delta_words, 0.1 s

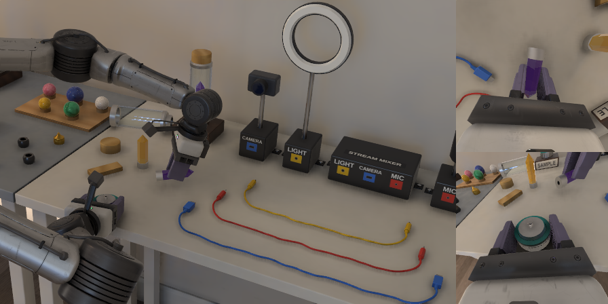R -221 806 1218, 24 14 96, 97 -1 -24, 58. L -74 784 1335, -31 95 -5, -16 0 99, 22. Base. Camera 828, 3 48 88, 100 -6 0

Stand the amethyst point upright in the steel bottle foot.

R right 0 tipaway 0 close 6 L left 15 up 12 near 10 cw 12 tipright 9 close 22 B500500500
